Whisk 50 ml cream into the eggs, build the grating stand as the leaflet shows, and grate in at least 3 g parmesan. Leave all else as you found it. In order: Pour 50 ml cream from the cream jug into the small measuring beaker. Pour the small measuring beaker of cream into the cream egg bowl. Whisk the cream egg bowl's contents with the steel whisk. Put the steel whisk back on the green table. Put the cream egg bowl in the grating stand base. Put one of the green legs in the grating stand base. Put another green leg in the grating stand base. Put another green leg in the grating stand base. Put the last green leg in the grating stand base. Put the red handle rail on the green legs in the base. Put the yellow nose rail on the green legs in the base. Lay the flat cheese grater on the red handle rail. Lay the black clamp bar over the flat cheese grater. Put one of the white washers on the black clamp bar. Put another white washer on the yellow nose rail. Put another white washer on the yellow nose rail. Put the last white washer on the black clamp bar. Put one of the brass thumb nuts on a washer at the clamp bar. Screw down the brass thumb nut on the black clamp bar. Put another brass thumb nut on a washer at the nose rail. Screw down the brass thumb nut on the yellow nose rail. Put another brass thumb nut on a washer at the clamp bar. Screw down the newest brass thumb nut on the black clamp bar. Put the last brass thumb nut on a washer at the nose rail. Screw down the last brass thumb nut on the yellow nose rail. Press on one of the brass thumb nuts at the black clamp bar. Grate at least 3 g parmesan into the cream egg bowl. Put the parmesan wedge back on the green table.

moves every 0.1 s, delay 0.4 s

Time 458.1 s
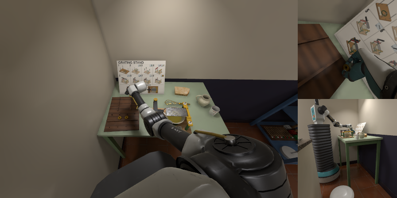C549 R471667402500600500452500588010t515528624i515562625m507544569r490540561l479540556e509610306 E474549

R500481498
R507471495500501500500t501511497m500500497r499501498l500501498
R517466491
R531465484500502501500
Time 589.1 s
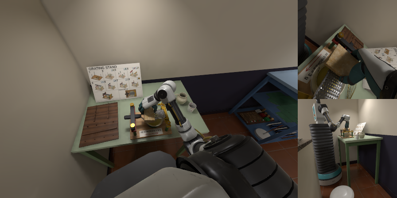C549 R504638342498600508401500484062t516507624i520584625m504584626r487583622l472581610e566626286 E474549

R445503491
R441502491
R476502497
R521503503
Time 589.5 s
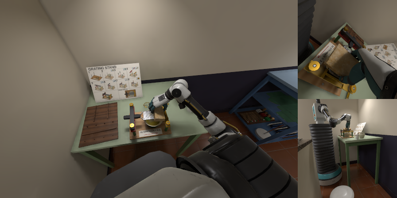C549 R512638344498600508401499484062t516507624i520584625m504583626r487582621l472581610e579617288 E474549

R555503508
R558503507
R522504501
R478504496
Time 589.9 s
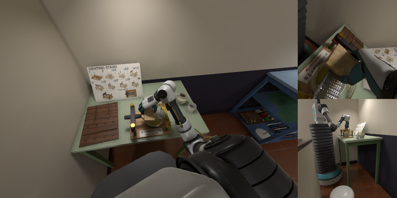C549 R502638342498600508401500484062t516507624i520584625m504584626r487582621l472581610e559628285 E474549

R445503491
R441503491
R477502496
R521503503
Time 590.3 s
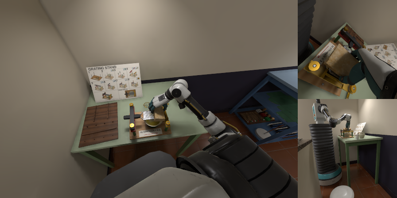C549 R512638344498600508401499484062t516507624i520583625m504583626r487582621l472581610e579617287 E474549

R555503508
R558503508
R522504502
R478504496
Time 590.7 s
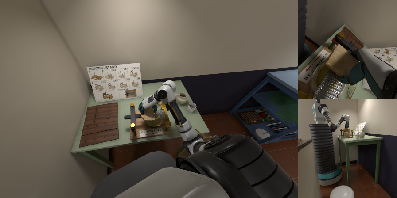C549 R505638342498600508401500484062t516507624i520584625m504584626r487582621l472581610e567626286 E474549

R445503491
R440503491
R477502497
R521503503
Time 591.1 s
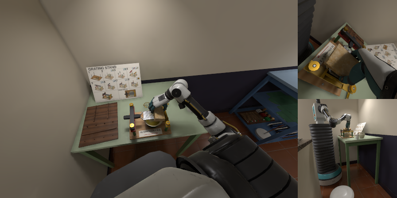C549 R512638344498600508401499484062t516507624i520584625m504583626r487582621l472581610e579617288 E474549

R555503507
R558503507
R523504502
R478504496
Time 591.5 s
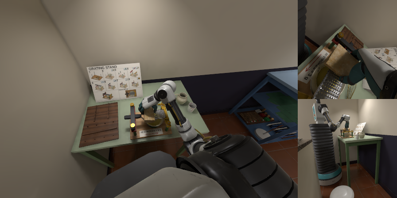C549 R502638342498600508401500484062t516507624i520584625m504584626r487582621l472581610e559628285 E474549

R445503491
R440502491
R476502497
R521503503
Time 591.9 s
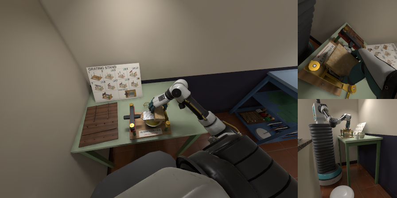C549 R512638344498600508401499484062t516507624i520583625m504583626r487582621l472581610e579617288 E474549

R556503508
R559503507
R522503501
R477504496
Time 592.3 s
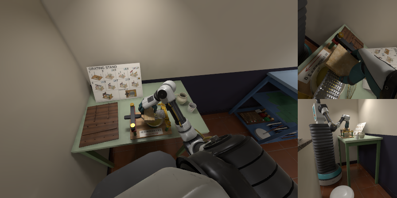C549 R505638342498600508401500484062t517507624i520584625m504584626r487582621l472581610e566626286 E474549

R444503492
R441503491t500543491m500489498r501495500
R477502496
R522503503
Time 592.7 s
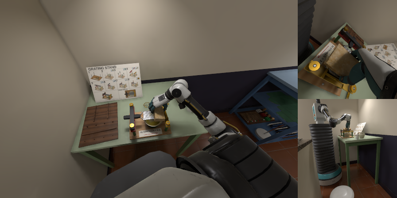C549 R512638344498600508401499484062t516507624i520584625m504583626r487582621l472581610e579617287 E474549

R555503508
R558503507
R522504501
R478504496
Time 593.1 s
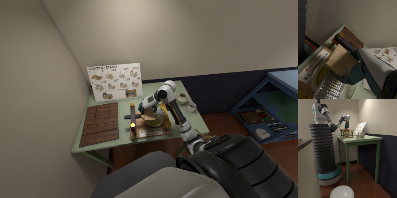C549 R505638342498600508401500484062t516508625i520585625m504584625r487583622l472581610e567626286 E474549

R445503492
R441503492
R476502496t503543490
R521503502
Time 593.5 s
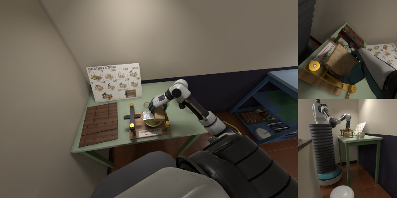C549 R512638344498600508401499484062t515507625i520583625m504583625r487583622l472581610e579617287 E474549

R555503507
R558503507
R522504502
R478504496
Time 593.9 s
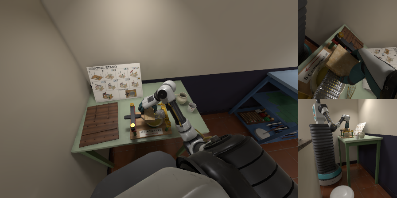C549 R505638342498600508401500484062t515508625i520584625m504584625r487583622l472581610e567626286 E474549

R445503492
R441502491
R477502497
R521503503
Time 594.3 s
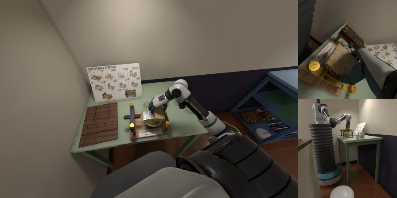C549 R514638344498600508401499484062t516507624i520584625m504584625r487583622l472581610e585612288 E474549

R555503508
R559503507
R522504501
R478504496
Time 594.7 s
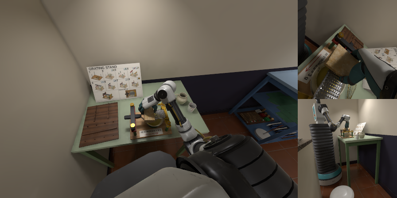C549 R505638342498600508401500484062t516508624i520584625m504584625r487583622l472581610e567626286 E474549

R445503491
R441503491
R477502497
R521503503
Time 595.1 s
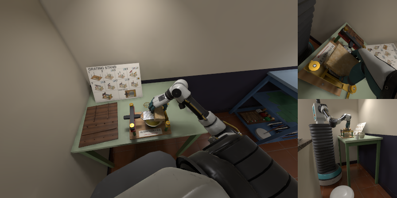C549 R512638344498600508401499484062t516507624i520584625m504583625r487582622l472581610e579617287 E474549

R555503508
R558503507
R523503502
R478504496
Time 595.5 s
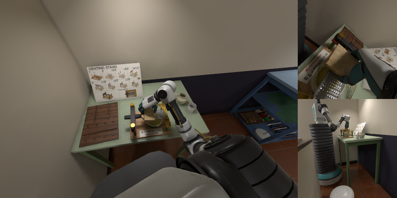C549 R505638342498600508401500484062t516508624i520584625m504584625r487583622l472581610e567626286 E474549

R445503491
R437503490
R456502493
R479502497
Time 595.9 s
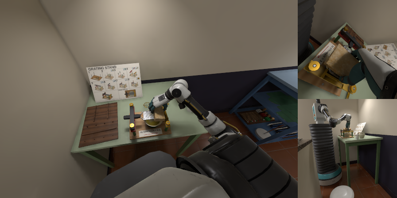C549 R512638344498600508401499484062t516507624i520584625m504583625r487582622l472581610e579617287 E474549

hold
hold
hold
R511503501
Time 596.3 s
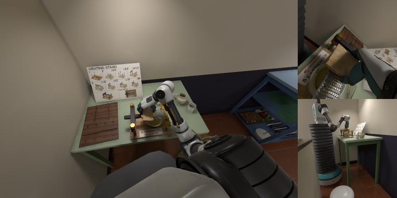C549 R498638341498600508401500484062t516507624i520584625m504583625r487582622l472581610e554629284 E474549

R532503504
R552503507t503542491m501488498r500494499
R563503508
R540503505
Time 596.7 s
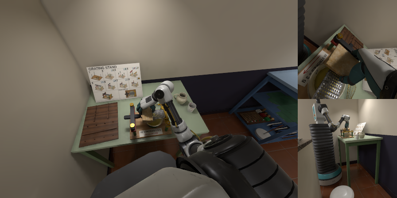C549 R497638341498600508401499484062t516507624i521584625m504584625r487583622l472581610e551630284 E474549

R499504499
R458504493
R438503490
R456502493
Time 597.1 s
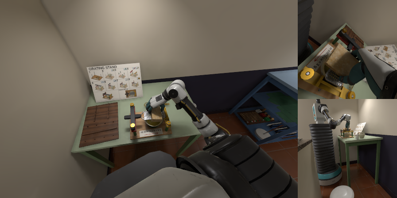C549 R515638344498600508401499484061t517508624i520585625m504584625r487583621l472581610e580617287 E474549

R499502500
R541503506
R562504509
R543503505t500542491i500476497
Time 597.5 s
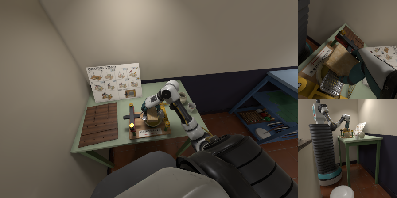C549 R500638342498600508401499484062t517507624i521584625m504583625r487582621l472581610e558628285 E474549

R499504499
R458504493
R437503490
R457502493
